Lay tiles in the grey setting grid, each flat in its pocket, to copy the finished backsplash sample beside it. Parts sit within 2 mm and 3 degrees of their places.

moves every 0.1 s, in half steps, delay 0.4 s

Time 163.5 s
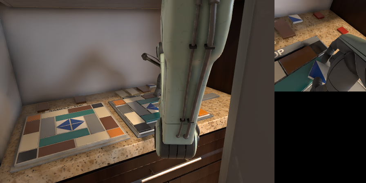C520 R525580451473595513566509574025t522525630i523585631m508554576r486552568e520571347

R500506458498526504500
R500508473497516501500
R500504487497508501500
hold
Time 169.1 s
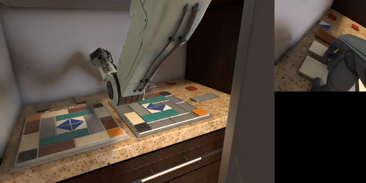C520 R474588487491598518589500545026t522525629i522587631m508553589r486549579e489546381

Rt500504498r500500496
Rt500505498i500494499m500500496
R500498500m500500497r500501497
R500490500t500506498i501493498m500500497r500501497
R504478497i501492498m500500497r500501497
R517466493499500502500t500506498i501491497m500500497
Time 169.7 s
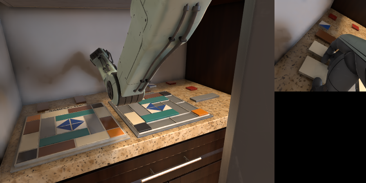C520 R474588487491598518589500545025t522524630i523585630m508553586r486549576e489546381

R536464486
R562474477498500504500t501508497i502490496m500500498r500501498
R585486468497502505500
R595494464497502505500t500509497i502489496m500501498r500501498
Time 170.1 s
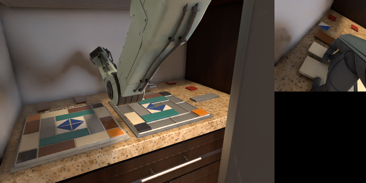C520 R475585487491598518589500545025t522525630i522585631m508553582r486550572e489546381

R596498462498502504500
R596500462498502504500t500510496i502488495m500501498r500500498
R599502461497502505500
R599500461497502505500
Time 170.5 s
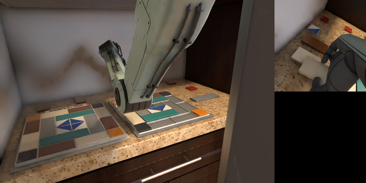C520 R490580481488598517589504544025t523525630i523585631m508553579r486551570e499554376

R598500463498502504500
R595500464498502504500
R588502465497502505500
R575502470498502504500t500510497m500500499r500501499
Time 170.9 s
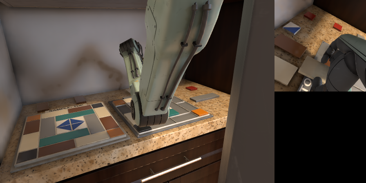C520 R512580472484597516590508543026t523525630i523585631m508554577r486551568e510560368

R561502474499502502500
R544502483499502502500
R527504491
R513502495
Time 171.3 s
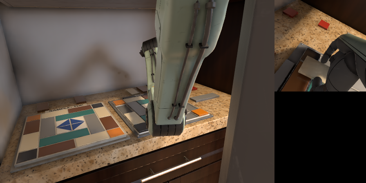C520 R532580464480597515590512542026t523525630i523585631m508554577r486551568e519564363

hold
R498500499
hold
R500500500
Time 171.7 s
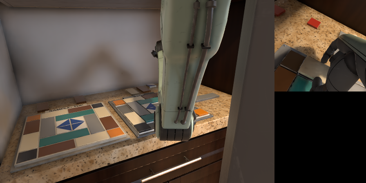C520 R541581461479597515590513541026t523525630i523585631m508554576r486552567e522565361

R502506501496500498500
R502512501
R500514500498498499500
R499514497
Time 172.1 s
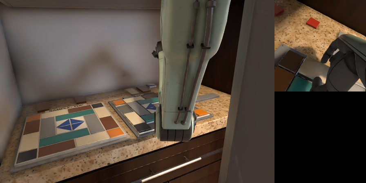C520 R541581461479597515590513541026t523525630i523585631m508554576r486552567e521565361

R501512498
R500508500
R499504502
R499502502
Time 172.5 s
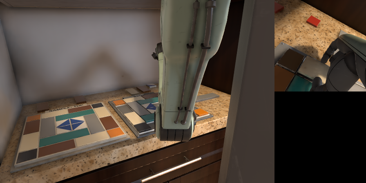C520 R541584461480597513590513542026t523525630i523585631m508554576r486552567e521565360

R500502504
R501502507501500498500t500508498i501491497
R498502504506500487500t500503499i500497499
R496502500510500480500t500500499i500501500
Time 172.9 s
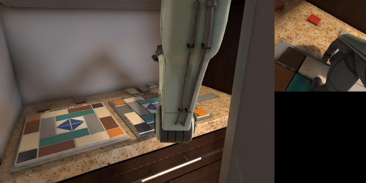C520 R541585461480597513590513542026t523525630i523585630m508554576r486552567e521565360

R496502498507500486500t500499500
R498500499i500502500
Rt500498500
Rt500496501i500503500
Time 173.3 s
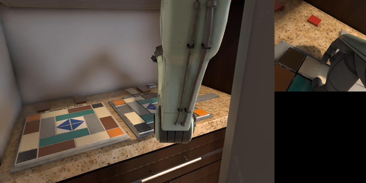C520 R541586462486598516590506542026t522524630i523585630m508554576r486552567e520566358

Rt499494503i500504500
Rt499494504
Rt498494503
R498494499t499495503
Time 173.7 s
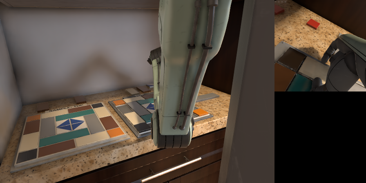C520 R541586462490598518591502542028t522523630i523587630m508554576r486552567e519567357

R496486503t499494502
R491480522503502499500t500499501i499500502m500500501r500499501
R484478541506502501500t501504498m500499506r500498506
R477484560507500504500t501505497i499500501m500500507r500497508
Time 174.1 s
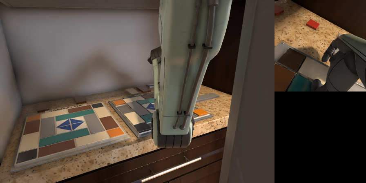C520 R541585462490598518591502542033t521520632i523590631m508554576r486552567e519567357

R470490575509500504500m500500507r500497508
R468494584512500503500t500502498m500500506r500499506
R466498588513500504500m500499505r500500504
R464498587513500504500m500499504
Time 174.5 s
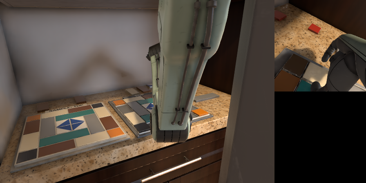C520 R539581468489597521591501542034t521519633i522591632m508553580r486550571e518563364

R464498587513502504500
R466500588513502504500
R466500588515500505500
R468500584513500506500
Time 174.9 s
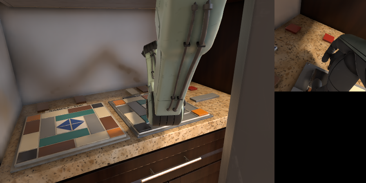C520 R531580487486595528591501542031t521522630i521591632m508553588r486548579e516556376

R470502579511500505500
R475504566512500503500
R480508550510502503500
R485508535508502502500
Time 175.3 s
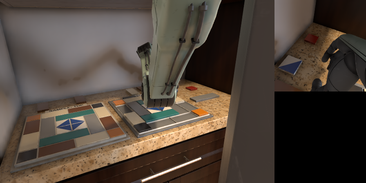C520 R523580507483592537591501541031t521522630i521591632m508552589r486548579e513545388

R492508521
R496506507
R499500502
hold
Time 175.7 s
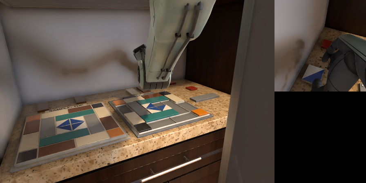C520 R518581521481589542591501540031t521522630i521591632m508552589r486548579e510536396

hold
R502512501
R502524501
R502526501
R500520500t500502498i500499498
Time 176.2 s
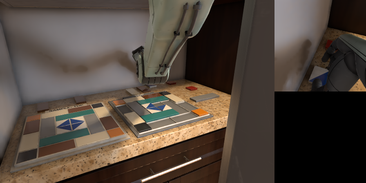C520 R517582523481588544592500540031t521522630i521591632m508552589r486548579e510535397

R501512498t501505498i501496498
Ri501496499
Ri501496500
R500500500t500502500i500495500
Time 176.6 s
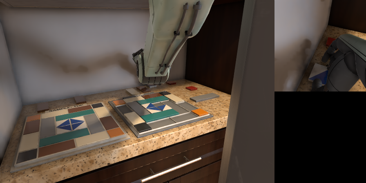C520 R518587523481588543592500540031t521522630i521591632m508552589r486548579e510534397

Ri500498499
Rt500506499i500494498m500500497r500500498
Rt501510497i502491496m500500496r500500496
Rt501511497i502490496
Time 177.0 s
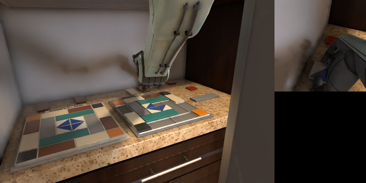C520 R518588523481588544592500540025t522525629i522586631m508552589r486548579e510535397

R500500500i502489496m500500496r500500497
R500490500m500500496r500500497
R500478496m500500496r500500497
R500470478m500500496r500501497
R500468458499500502500m500500496r500501497
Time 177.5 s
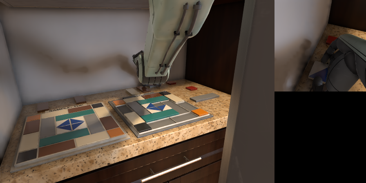C520 R518588523481588544592500540025t523526629i523587631m508553585r486549575e510535397

R501476443498498504500
R503484435496498503500m500501497r500501497
R504492424496500503500
R504496415496500503500
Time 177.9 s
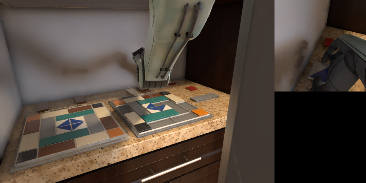C520 R518582518480588544592501540025t523526629i523586631m508553579r486549571e511541392

R504502406496498505500r500502499
R504502402494498504500
R504502400494500504500
R504502402494500504500
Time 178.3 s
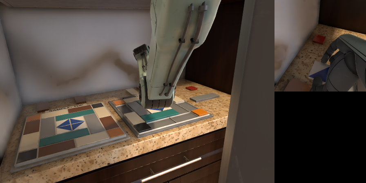C520 R518580501478588542591503540025t523526629i523586631m508554576r486550568e512553379

R504502402494498504500
R502500401494498504500
R503502403494498504500
R504504406496498505500
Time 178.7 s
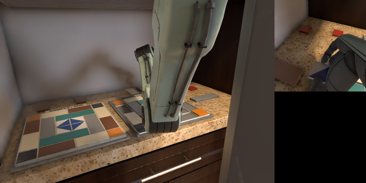C520 R519580479476589539591507541025t523526629i523586631m508554576r486552568e514564362

R504504415496500505500
R503504430495500502500
R500506449495498502500
R500508464
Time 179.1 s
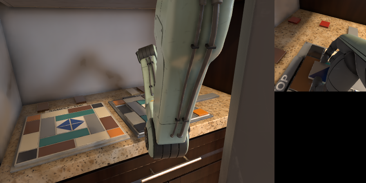C520 R520580457473589537590510542025t523526629i523586631m508554576r486552568e515571346

R501506480
hold
R501500498
R500500500
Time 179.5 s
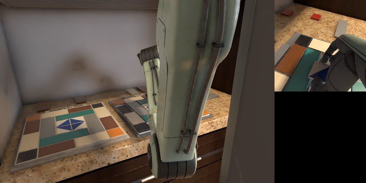C520 R520581445471589535590513542025t523526629i523586631m508554576r486552568e516573336

hold
R500502500
R498506499
R499512497497500501500
R501514498
R500514500
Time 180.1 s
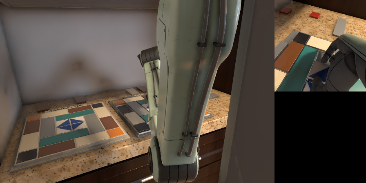C520 R520582444471590534590513542025t523526629i523586631m508554576r486552568e516574335

R500512500
R500508500
hold
R499502502
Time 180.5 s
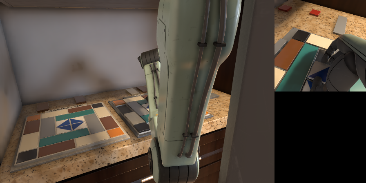C520 R520584444471590533590514542025t523526629i523586631m508554576r486552568e516574334

R502502505
R501504507503502495500t500507498i501494498
R496504503509502482500t500501500i500499500
R496502498510500480500t500500499i500501500
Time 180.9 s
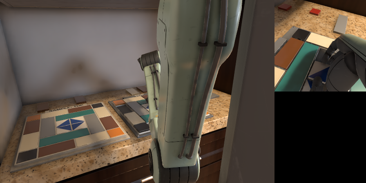C520 R520585444471590533590514542025t523526629i523586630m508554576r486552568e517574334

R498500499505498489500t500499500i500501500
Rt500498500i500502500
Rt500498500i500502500
Rt499496502i499504501
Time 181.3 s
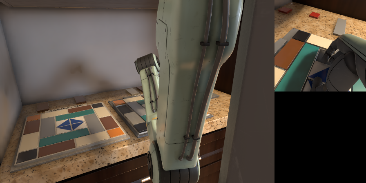C520 R520586444480591537591503541026t522525629i523586630m508554576r486552568e516574331

Rt499495503i499503502
hold
R498498499t499496502
R498488499
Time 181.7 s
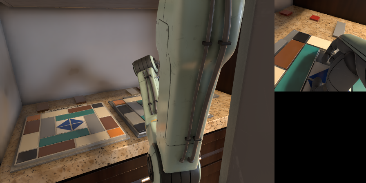C520 R520586445481591538591502542029t522523629i522589631m508554576r486552568e516574331

R493480510
R481476531496500498500t500501500m500499504r500498504
R467480553493500496500t500502499m500500507r500499506
R456486572491500496500t500502499m500500507r500499506
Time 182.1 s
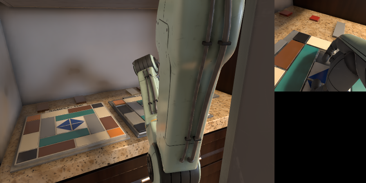C520 R520584444481591538591502542034t522519632i522591632m508554576r486552568e516574331

R451492583491500496500m500500507r500499506
R447496585492500494500t500501499m500499506r500498505
R446498587490500493500m500499505r500498505
R445498589489500495500
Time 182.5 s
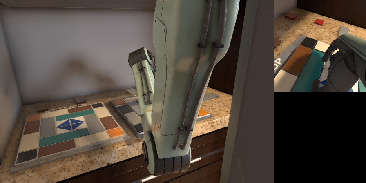C520 R513580455483593534591502542032t522521631i522591632m508553582r486551573e512571346

R447498585491500496500
R451500578493500496500
R456502572493500496500
R463504562495500497500
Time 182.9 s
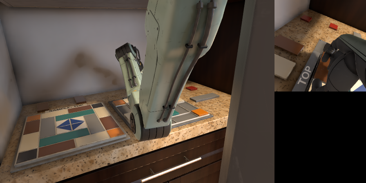C520 R502580474488596526591501541031t522522630i522591632m508552589r487548579e504560367

R469506549496500498500
R480508532
R489508519501500498500
R496506507
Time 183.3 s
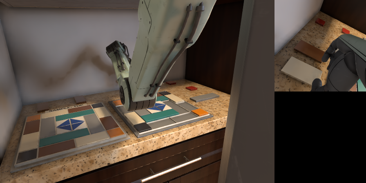C520 R492581490491598519591501541031t522522630i522591632m508552589r487548580e496546383

hold
hold
hold
R499512502
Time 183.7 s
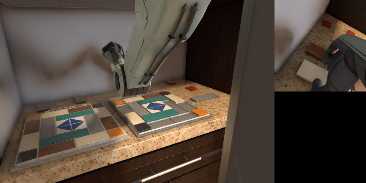C520 R488582495492598518591500541031t522522630i522591632m508552589r487548580e494541388

R499524502
R500526500
R500520500t500502499i500498498
R500512500t501505498i501495498
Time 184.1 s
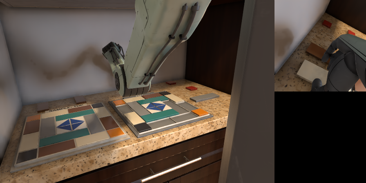C520 R489584496492598519591500541031t522522630i522591632m508552589r487548580e494541388

R500504500
Ri500496500
R500500500t500498500i500498500
Rt500502499i501495498m500500499r500500499
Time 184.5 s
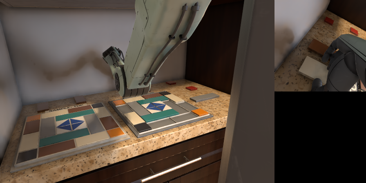C520 R488588496492598518591500541027t522524629i522589631m508552589r487548580e494542387

Rt500505499i501493498m500500496r500500496
Rt500505499i501495498
Rt500506498i501493498m500500496r500500496
R502500501m500500496r500500497
R503490499500498500500t500506498i501492497m500500496r500501497
R504476495500496500500
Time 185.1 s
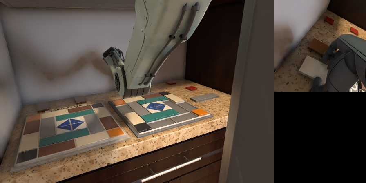C520 R488588496492598519591500541025t522525629i522586631m508552587r487548577e494542387

R511470481500490500500t500508498i501490497m500501497r500501497
R521468466501482498500
R529476454503476499500
R535486446503472499500t500510497i502489496m500501498r500501498
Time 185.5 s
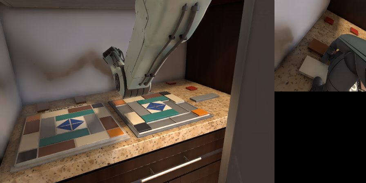C520 R489587495492598518591500542025t522525629i522586631m508552582r487549573e494543387

R538492441501468498500
R541496435503466499500m500500497r500501498
R545500431503462499500
R551500423503458499500
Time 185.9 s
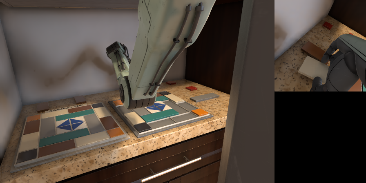C520 R494581487490598518583498555025t522525629i522586631m508553579r486550571e501554376

R555500415504454502500
R557502410504452502500
R557502410504452500500
R557500410504452502500
